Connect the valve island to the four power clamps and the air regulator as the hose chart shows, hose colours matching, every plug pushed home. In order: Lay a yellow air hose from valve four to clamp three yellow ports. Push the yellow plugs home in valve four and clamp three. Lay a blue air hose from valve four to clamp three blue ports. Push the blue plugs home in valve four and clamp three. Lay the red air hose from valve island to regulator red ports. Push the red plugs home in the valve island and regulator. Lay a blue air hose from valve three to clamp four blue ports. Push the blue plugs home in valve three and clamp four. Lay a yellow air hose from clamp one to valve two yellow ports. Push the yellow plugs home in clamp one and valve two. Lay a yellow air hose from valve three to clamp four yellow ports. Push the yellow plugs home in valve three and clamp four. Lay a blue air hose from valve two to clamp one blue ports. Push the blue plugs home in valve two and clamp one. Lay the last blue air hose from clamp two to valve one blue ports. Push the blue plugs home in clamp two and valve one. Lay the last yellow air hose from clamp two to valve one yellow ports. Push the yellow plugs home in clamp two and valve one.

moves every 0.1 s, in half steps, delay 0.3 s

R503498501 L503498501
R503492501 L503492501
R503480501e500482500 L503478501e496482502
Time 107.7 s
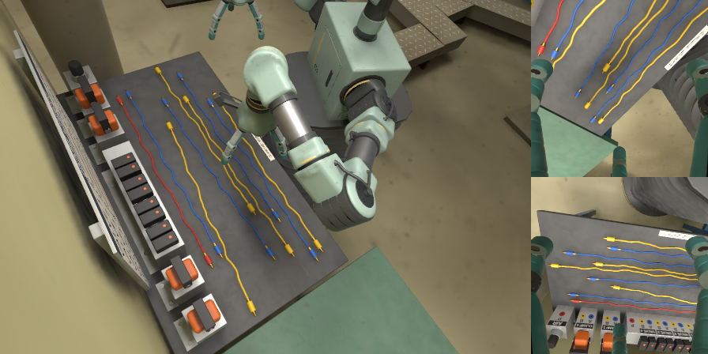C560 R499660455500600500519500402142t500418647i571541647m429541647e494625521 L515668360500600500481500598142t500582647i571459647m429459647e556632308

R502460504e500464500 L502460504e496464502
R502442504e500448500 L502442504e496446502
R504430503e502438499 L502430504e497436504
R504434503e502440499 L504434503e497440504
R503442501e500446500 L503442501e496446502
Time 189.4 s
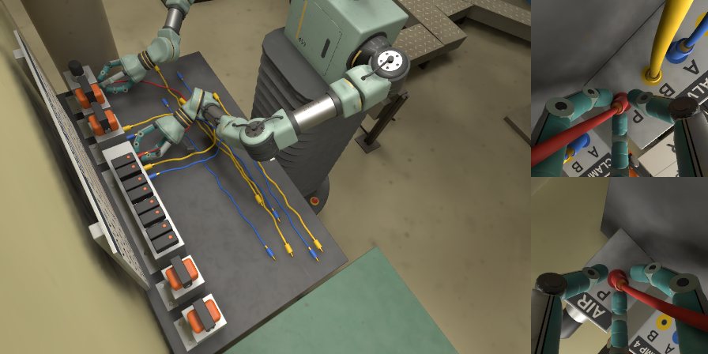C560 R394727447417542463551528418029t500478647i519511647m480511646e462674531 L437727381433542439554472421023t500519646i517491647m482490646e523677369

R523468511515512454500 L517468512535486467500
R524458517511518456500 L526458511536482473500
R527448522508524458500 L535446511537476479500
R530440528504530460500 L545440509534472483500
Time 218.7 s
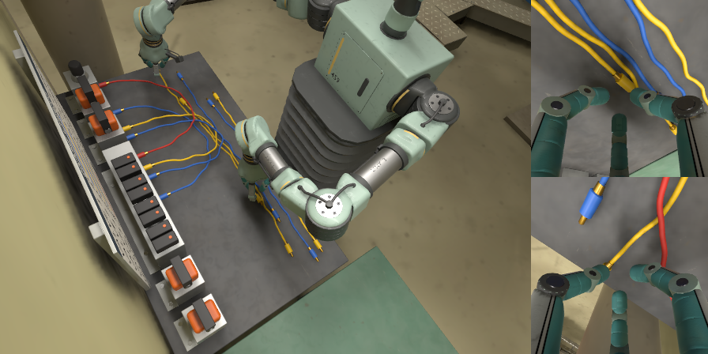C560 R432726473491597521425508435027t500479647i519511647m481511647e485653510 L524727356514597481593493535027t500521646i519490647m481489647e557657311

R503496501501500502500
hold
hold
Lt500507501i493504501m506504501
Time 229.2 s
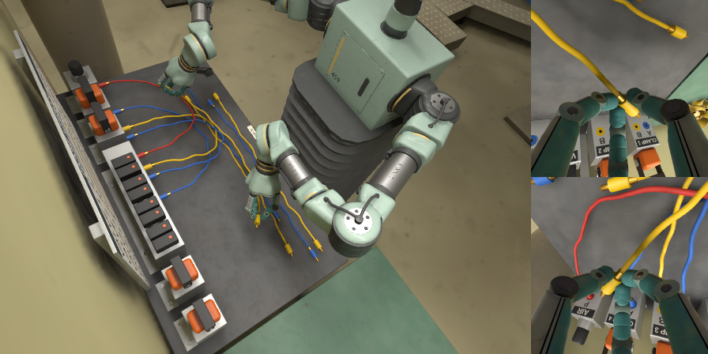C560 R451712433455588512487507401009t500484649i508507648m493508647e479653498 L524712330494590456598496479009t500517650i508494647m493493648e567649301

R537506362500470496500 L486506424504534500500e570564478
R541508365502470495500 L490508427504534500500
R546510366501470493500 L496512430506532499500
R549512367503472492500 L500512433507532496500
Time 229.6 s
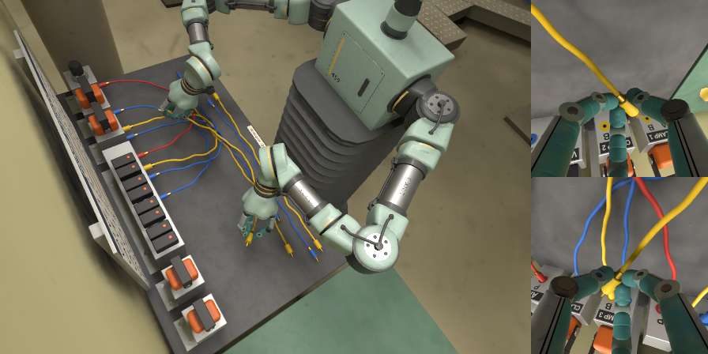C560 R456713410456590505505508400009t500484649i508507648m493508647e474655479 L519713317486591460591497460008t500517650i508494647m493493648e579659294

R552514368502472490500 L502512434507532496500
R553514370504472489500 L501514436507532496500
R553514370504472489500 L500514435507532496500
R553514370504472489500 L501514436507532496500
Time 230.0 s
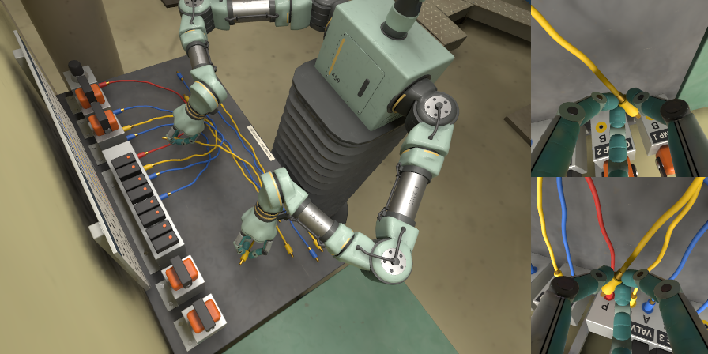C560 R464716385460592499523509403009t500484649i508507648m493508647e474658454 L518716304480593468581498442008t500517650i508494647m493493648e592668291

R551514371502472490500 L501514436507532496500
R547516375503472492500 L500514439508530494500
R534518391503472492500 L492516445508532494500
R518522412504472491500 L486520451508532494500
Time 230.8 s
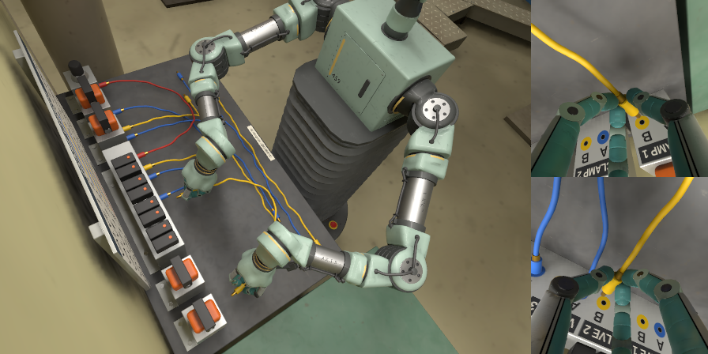C560 R476722347472596494551509415009t500484649i508507648m494508647e485663423 L517722285478596484558500418008t500517650i508494647m493493648e600671289

L497498499500504500500
hold
hold
hold
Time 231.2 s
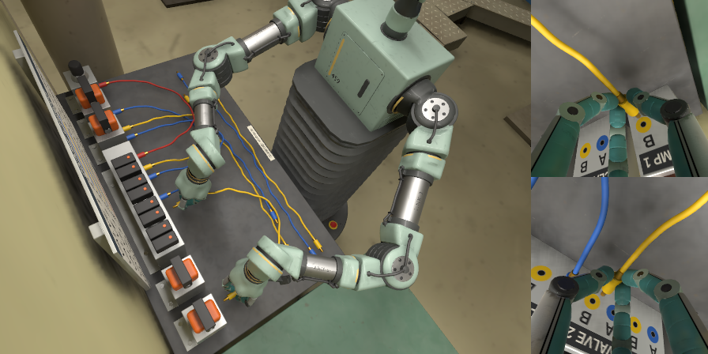C560 R474725343476597493560509420009t500484649i508507648m493508647e488666418 L513725282478597489548500412008t500517650i508494647m493493648e597673291

L500496504
hold
R499496507
R499496507
R499496507500498500500
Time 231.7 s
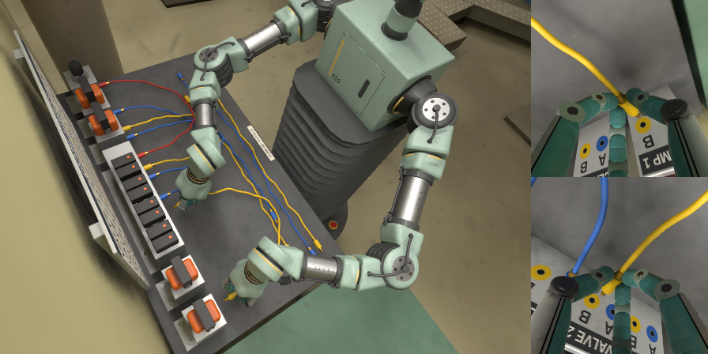C560 R474725343476597493560509420009t500484649i508507648m493508647e488666419 L513725282478597489548501412008t500517650i508494647m493493648e597673291

R500496504
hold
hold
R495498498498504501500 L493498499498500501500
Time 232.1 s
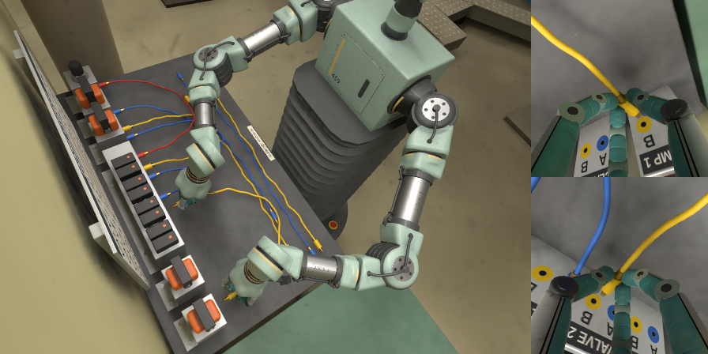C560 R473725344476597493560509420009t500484649i508507648m493508647e488666419 L513725282478597489548500412008t500517650i508494647m493493648e596673291

R487498493496506502500 L487498496498502501500
R481498489497508504500 L480498492497502504500
R479498490497508504500 L480496492
R482498491 L483496493
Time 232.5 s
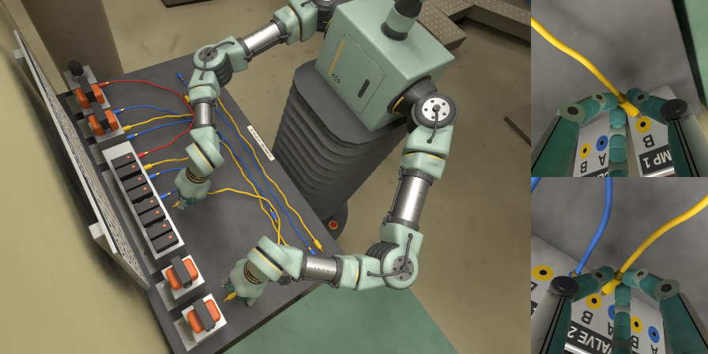C560 R473725343475597492559509420009t500484649i508507648m493508647e488666419 L513725282478597488548500412008t500517650i508494647m493493648e596673291

R487496493 L487496496498502501500
R491496496498502501500 L489496496
R492496497 L492496497
R493496499 L492496497498500501500
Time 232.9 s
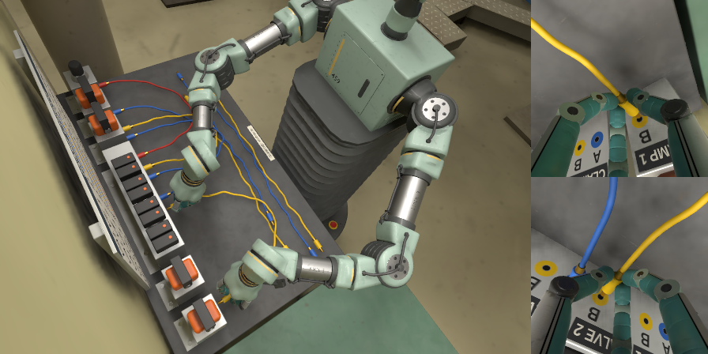C560 R469725341474596492556509418009t500484649i508507648m493508647e489666417 L509725280477597488547500412008t500517650i508494647m493493648e594673292

R493496499497500504500 L492496497497500504500
R492496497 L492496497
R492496497497500504500 L492496497497500504500
R493496499497500504500
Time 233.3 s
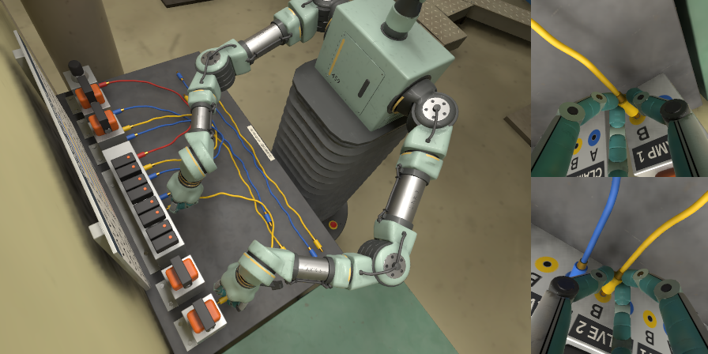C560 R468725340474596492555508417009t500484649i508507648m494508647e490665416 L508725279477596487547500412008t500517650i508494648m493493648e592673292

L495496498
L496496500499500503500
R498498501
hold
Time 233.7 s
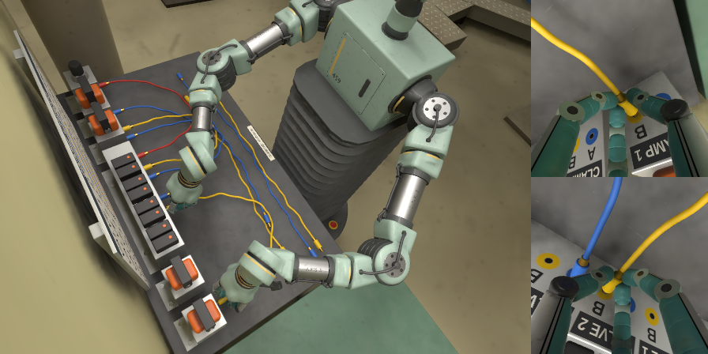C560 R467725340472595491555508417009t500484649i509507648m494508647e490666415 L507725279475596486547500412009t500517650i509495648m494493647e592673293

hold
R499498503498498505500t500499497i507502498m490501500 L499498503496500505500t500499496i506497498m491499499
R499500503496498513500t500496497i511504497m486503500 L499498503489500510500t500502495i511494498m486497498
R500502504491496522500t500495497i512504497m484503500 L502500504480500517500t500502495i512494498m484496499
R503502505487496531500t500496497i510504498m485503500 L505502506473502523500t500502497i510495499
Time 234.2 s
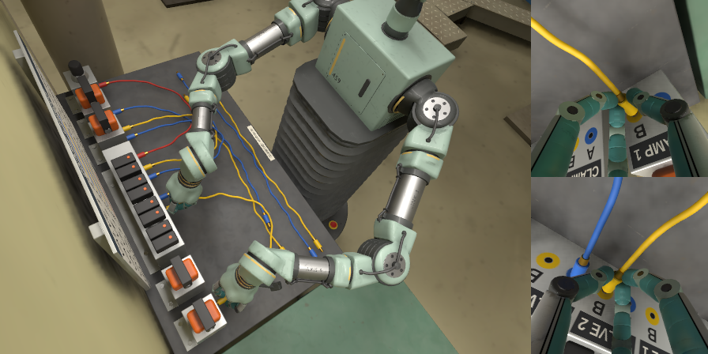C560 R467725339471595491555508417009t500484649i509507648m494508647e490666416 L507725279475596486547500412009t500517650i509495648m494493647e592674293

R503502505485494537500t500499500i502501501m487502501 L505504506469502527500t500502500i502499500m494498501
R505502504484494539500i498500502m489502501 L504504507468502530500t500501502i498501501
R503504505485494541500 L505504504466502531500t500500502m500500501
R503504505485494541500t500501501m493501502 L505504504466502531500m503500501
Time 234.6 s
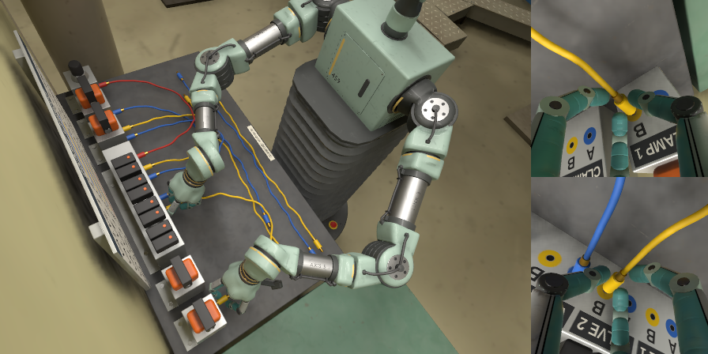C560 R467726340462591486556511418025t500479645i519510645m484510645e489667418 L507726279467592478547495412025t500519645i519489645m482490645e596676292

R503504505485494541500m496501502 L504504503466502531500
R502504504485494541500m499500502 L502504504468502530500m503501500
R502506504484494539500m504499501 L502504504468502530500
R502504504484494539500m506499500 L502504504466500531500
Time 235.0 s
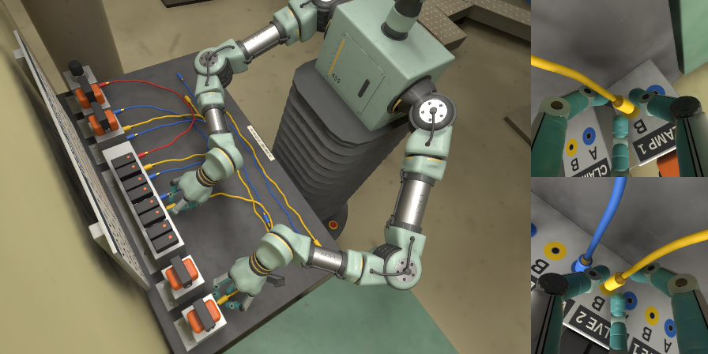C560 R466726340441577476555518419029t500480646i518510647m476511646e488673423 L507727278451578460548486413026t500520646i518490646m480489647e606683293

R500504504484494539500m507499499 L501504502466500531500
R500504504485494541500 L501502502466502531500
R500502504485494541500 L500502500465502529500
R499502503484494539500 L500502500467502528500
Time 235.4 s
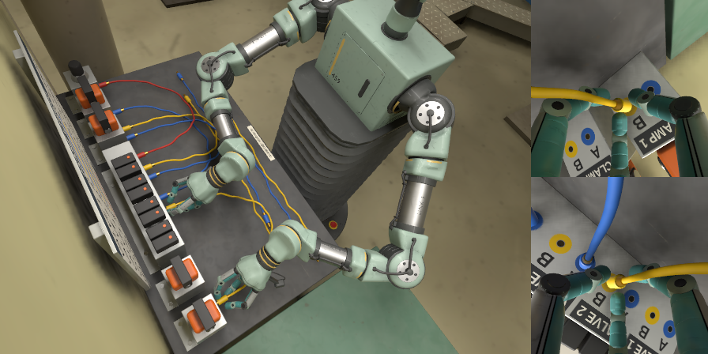C560 R466727340426559468553523419026t500480647i518510647m479511647e490678425 L507727278439560448550479416024t500520646i517490646m482490647e612690296

R501500502488496529500 L501500502477502521500
L501498502486500512500
L501496502494500505500
R500498504
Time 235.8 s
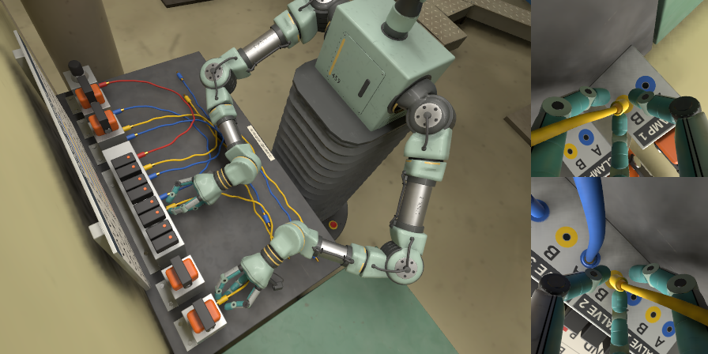C560 R465727340417541462551528418024t500480647i518510647m482510647e491683425 L506728277431541440553473420024t500520646i517490646m483490647e615696299

hold
hold
hold
hold
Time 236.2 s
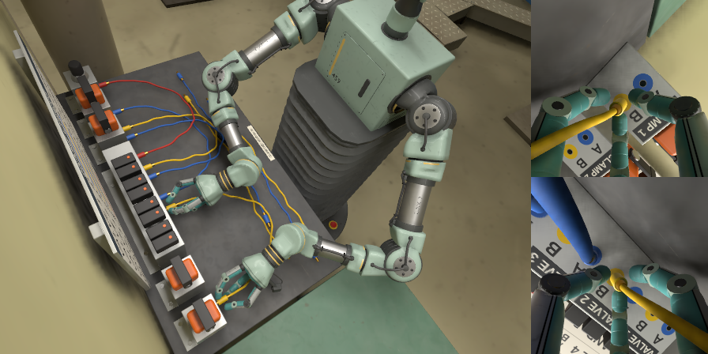C560 R465727339415534460549529418024t500480647i518510647m483510647e492685426 L506728277429534438554471421024t500520646i517490646m483490647e617698301

Rt500502500i498499500m502499500 Lt500499500i499500500m501501500
Rt500505500i495497500m504497500 Lt500495500i496502500m504502500
Rt500505500m504497500
Rt500505500i495497500m505497500 Lt500495500i496502500m504502500
Rt500505500i495497500m505497500 Lt500495500i496502500m500500499
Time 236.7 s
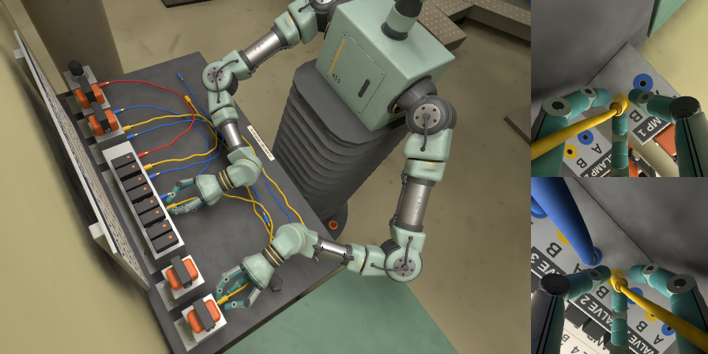C560 R465727340415534461549529418021t500482647i516509647m484509647e492685426 L506728277429534438554471421022t500518647i516490646m484491647e617698301

Rt500503500i495497500m501500500 Lt500495500i496503500m500500499
Rt500508497i490494495m510494495 Lt500495500i501500500
Rt500518490i478487485m522487486 Lt500494497i492505496m509505496
Rt500520489i476486483m525486484 Lt500485491i480512487m521512488
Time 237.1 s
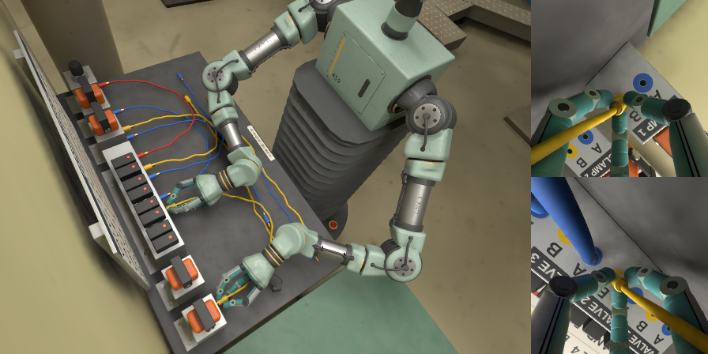C560 R465727340415534460549529418013t500486647i512507648m487508648e492685426 L506728277429534438554471421015t500513647i513492647m485491647e617698301

Lt500478485i471517478m530517479
Lt500481488i474515482m526515483
R498496501 L498498501t500484491i478513485m522513486
R494496496 L494496496t500483490i477514484m523514485
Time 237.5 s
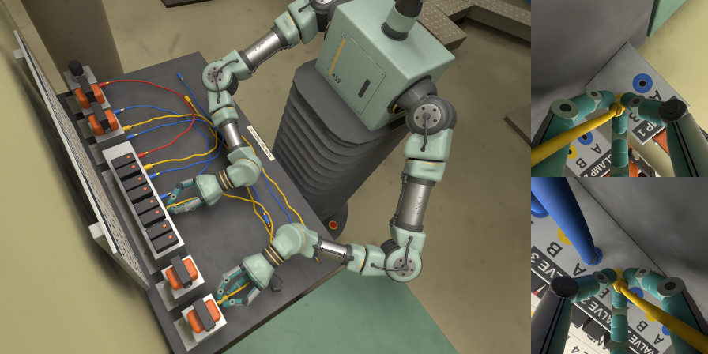C560 R465727339415534460549529418010t500488647i511506647m488507647e492685426 L506727277429534438554471421010t500510646i512493646m486492646e617698301

R487494493 L487496493t500484491i478513485m522513486
R479494490t500520488i475485481m525485482 L481496489t500482489i476514482m525514483
R476496488t500522487i472484479m528484480 L478496489t500480487i473516479m527516480
R475496486t500524485i470483476m530482477e497480486 L478498487t500478486i471516478m529517479
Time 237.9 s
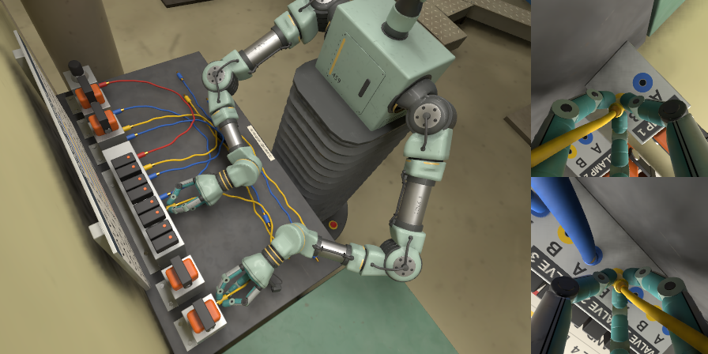C560 R465727339415534460550529418009t500488647i511506647m488507647e492684425 L506727277429534438554471421009t500510646i511493646m487492646e616698301

R476498488m530482476 L478500487
R478500489 L480502488m528517479
Rt500525485m529482477 L484502490
hold
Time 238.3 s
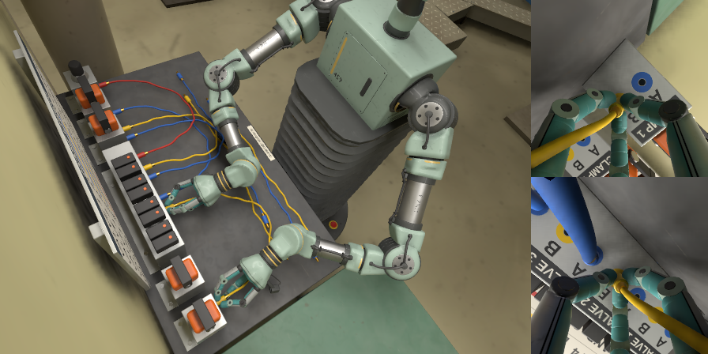C560 R463727338415534461550529418009t500488646i511505647m489507646e492683424 L504727276429534438554471421009t500510645i512494646m488492645e614698301

hold
R491500496 L492502497
R499500503 L501502502
R505500506 L505502504
R506500508 L508502507
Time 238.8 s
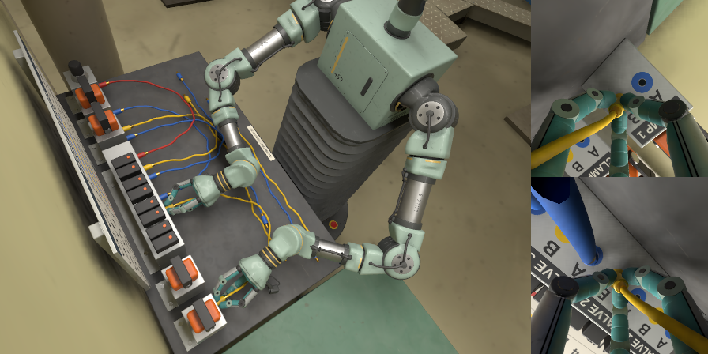C560 R463727338415534460550529418009t500488646i511505647m489507646e492683423 L504727276429534438554471421009t500510645i512494646m488492645e613698301

R506500508
hold
R505498506
hold
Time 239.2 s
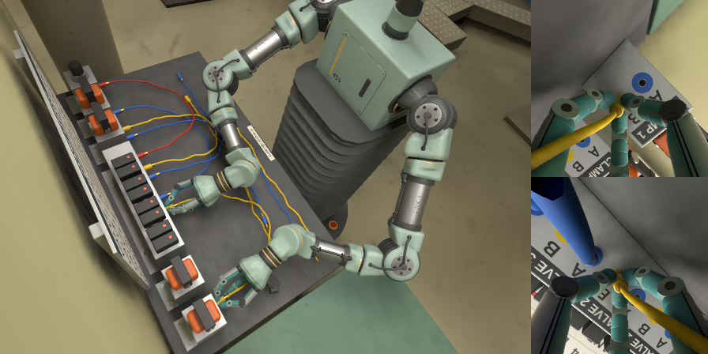C560 R464727338415534460549529418009t500488647i511506647m489507647e492684425 L504727276429534438555471421009t500510645i511494646m487492646e615698301

hold
R505498504t500522486i473484478m527484479 L503500505t500481488i474515481m526515481
R502498504t500510493i486492489m515491489 L502500504t500493494i486508491m515509491
Rt500496499i502501498m499500498 Lt500506500i501499499m500500499
R501498502501500497500t500491500i508505500m493503500 L501500502503500496500t500511501i507495501m495497501
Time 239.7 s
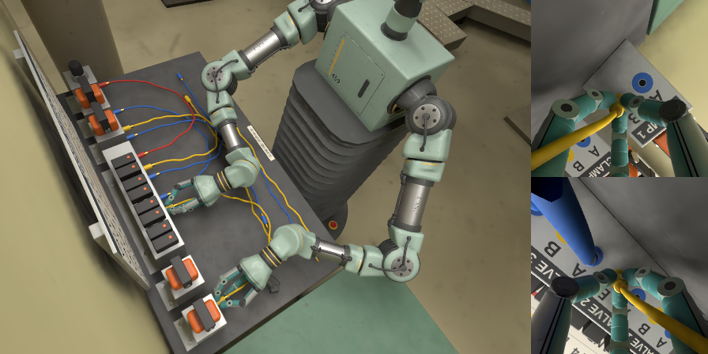C560 R464727339415534460549529418009t500488647i510506647m489507647e492684425 L504727276429533438555471421009t500510646i511494646m487492646e615698301

R504494503504502491500t500490501i509505501m493504501 L502496504505498493500t500511502i508494501m494496501
R504488503507502483500m494504501 L502490504512496487500t500508501i508495501m495496501
R506484504511506474500t500498500i503502500m497502500 L504482507519494479500t500502500i506496500
R510480506516508465500m499500500e487466491 L507478510527492473500i501499500m500499500
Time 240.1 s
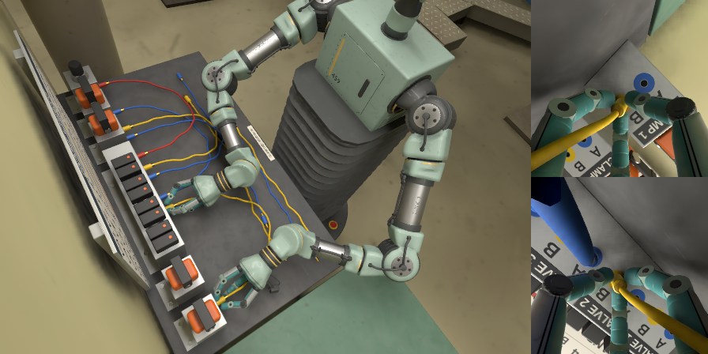C560 R464727339415535461550529418022t500480646i516509646m483510646e492683425 L505728276429535439554471421022t500520646i516491646m483491646e615698301

R515478508518508460500i499500500m501499500e487462488 L509474513530492467500i499501500
R518474509518510455500t500501500 L513476516534490465500t500499500i498502500
R519474511518510455500 L514472518534490465500
R517470512516514456500 L515470517535488467500
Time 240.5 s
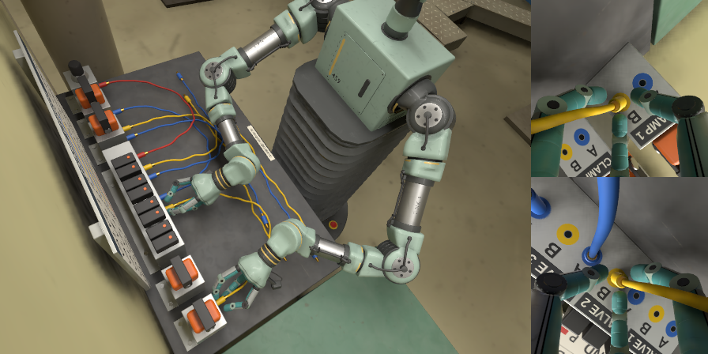C560 R465726339420549466551527418028t500478646i519511646m481511647e491681424 L505726277436549441554474420030t500522646i521488646m480489647e613695299

R520462517511518456500 L522460516535484471500i499501500
R522452525506522459500i500499500 L530450514535478476500i498501499
R525442532502528461500 L539440514535472480500i498502499
R525438541502532463500 L541438515535468485500
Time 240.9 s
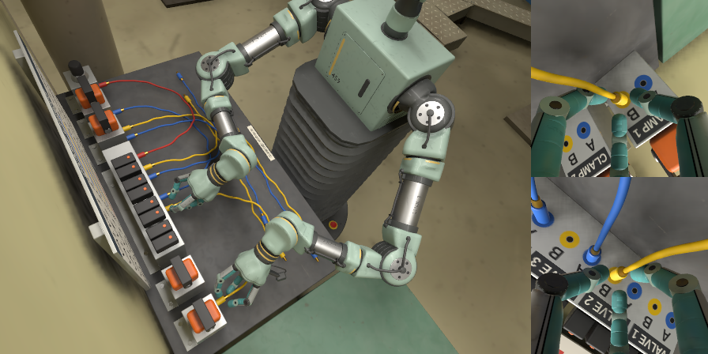C560 R468722341435573478551521417027t500479646i519512647m482510647e489673422 L508722279453573450555480419028t500521646i520488647m481489647e605688296

R519444555500536469500 L541444519529466487500
R512458572499538471500 L540456522527462491500
R501476598498540479500 L539474532521458494500
R491490619496544484500 L536488540516456496500
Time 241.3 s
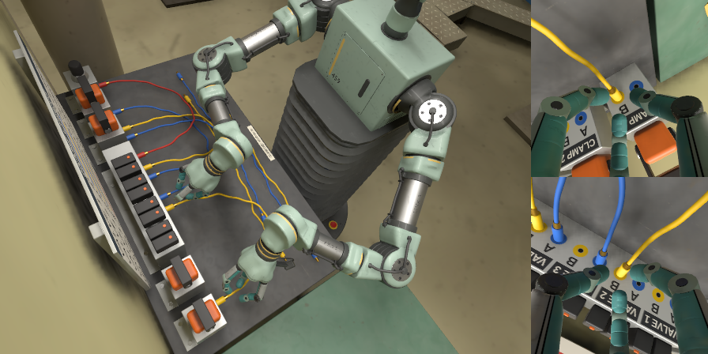C560 R472714346448584487542512410026t500479646i519511647m482510647e487669422 L514715281467584457565488425027t500521646i518490646m481489647e601683294

R485500633498546487500 L534498545512454496500
R483504639497548490500 L533502548510454497500
R482506641497548490500 L533506548510454497500
R483508643497548490500 L533506548511452499500
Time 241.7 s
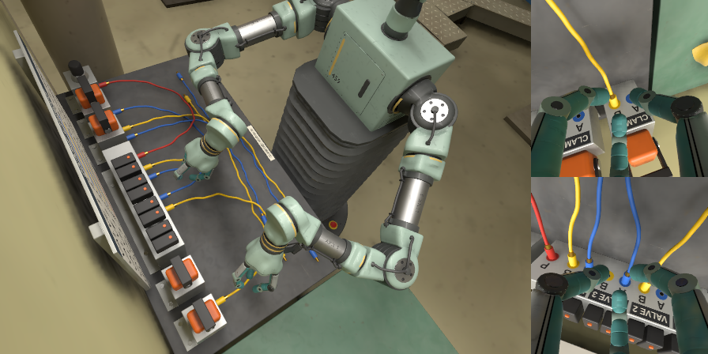C560 R472711364457590498519506402026t500479646i519511647m482510647e479661434 L521711287480590461582494443027t500521646i518490646m481489647e599676291

R482506641499546489500 L533506548511452499500
R482506641499546489500 L535506547511452499500
R482506641499546489500e491488615 L535506547511454499500
R482506641497548490500e498494620 L534506545511454499500
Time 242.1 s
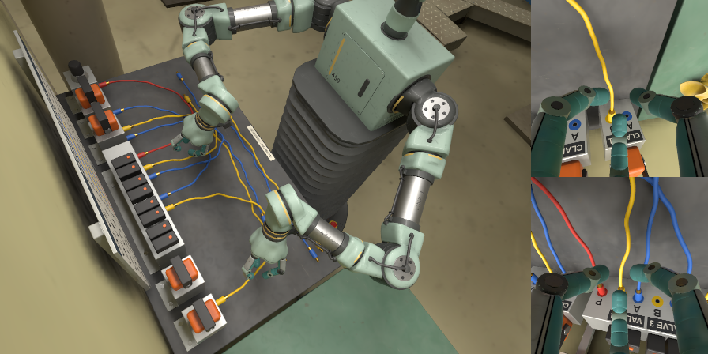C560 R469712384461592505495504400026t500479646i519511647m482510647e475657447 L526712294490592463593495463027t500521646i518490646m481489647e597672291

R482508641497548490500e505498625 L534504545510452497500
R482508641497546490500 L534504545510452497500
R481506640497546490500 L535504547511452499500
R482508637497546490500 L536508544511454499500
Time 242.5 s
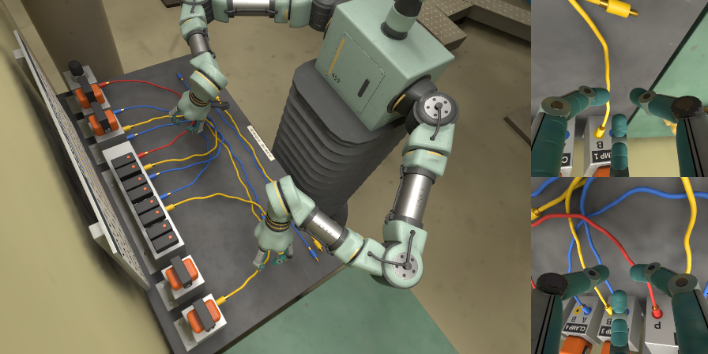C560 R466714410471595514466504406026t500479646i519511647m482510647e473654472 L533714302501594467600496492027t500521646i518490646m481489647e595665289

R484518627497546490500 L533520539511454499500
R486534610497546490500 L529534535511456499500e497514504
R490558577498542492500 L521558523511458499500e501544511
R494574546498538492500 L512574514508462498500
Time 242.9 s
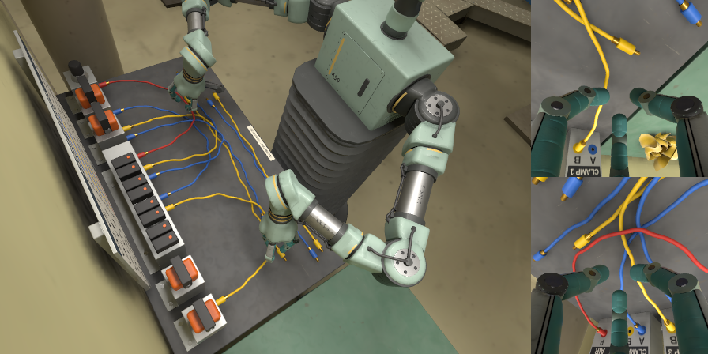C560 R463716433480596519443504418026t500479646i519511647m482510647e477653492 L538716309509596474598495518027t500521646i518490646m481489647e593661288

R499560521500526496500 L507562505506474499500
R500534509
R502510504500504500500
R503500501
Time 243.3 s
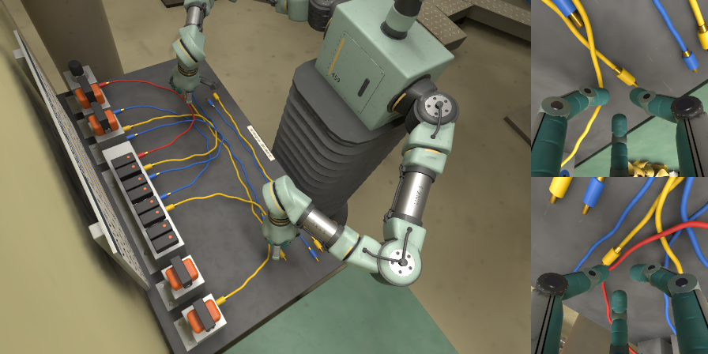C560 R462725443489597521428506431026t500479646i519511647m482510647e480656499 L541725313515597481592493538027t500521646i518490646m481489647e594665289

hold
hold
hold
L500498500
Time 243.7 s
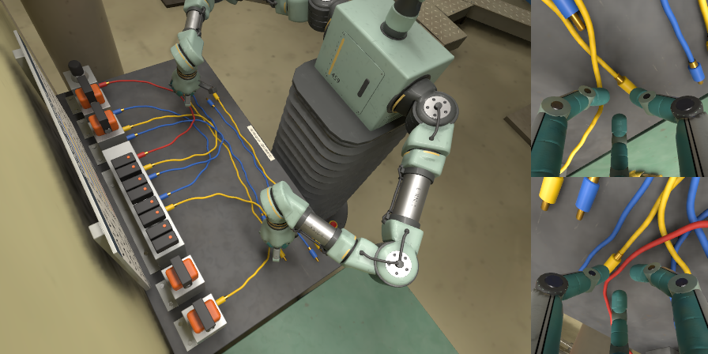C560 R462728444490597521426507433026t500479646i519511647m482510647e481658500 L541728313516597482591493541027t500521646i518490646m481489647e594669290

R504498495
hold
L501498502
hold
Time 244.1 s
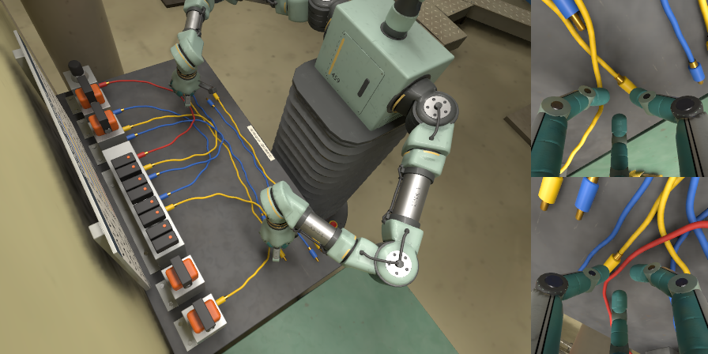C560 R462728444490597521426507433026t500479646i519511647m482510647e481658499 L541728313515597482591493541027t500521646i518490646m481489647e594669290

hold
R503496501
hold
Lt500507500i493504501m506504501
hold
Lm506504501
Li493504499m508504499
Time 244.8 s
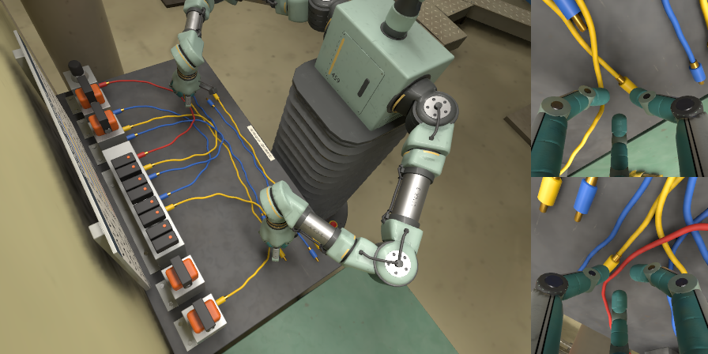C560 R462728443490597521426507433026t500479646i519511647m482510647e480658499 L541728313515597482591493541027t500521646i518490646m481489647e594669290

Lm507504499
hold
hold
hold
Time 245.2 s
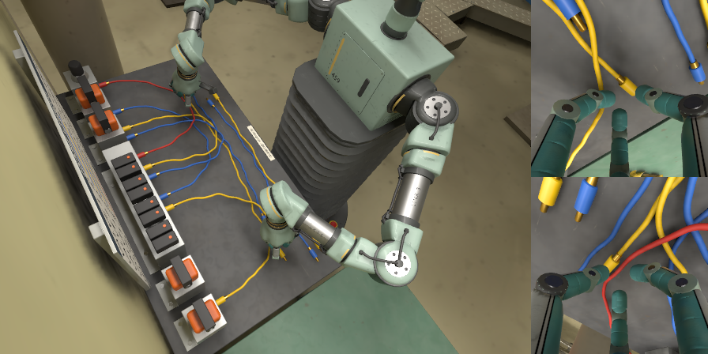C560 R462728443490597521426507433026t500479646i519511647m482510647e480658499 L541728313515597482591493540019t500528646i510494647m489494648e594669290

hold
hold
Rt500493500i493496501m507496501
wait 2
Ri492496499m507496499
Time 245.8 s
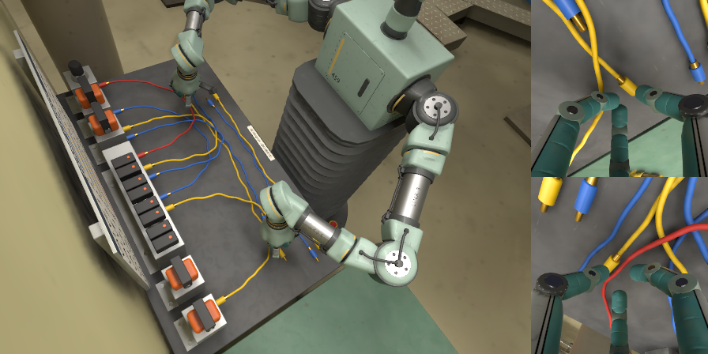C560 R462728443490597521426507433026t500479646i519511647m482510647e480658499 L541728313515597482591493540014t500528646i508496647m493496647e594669290

hold
hold
hold
hold
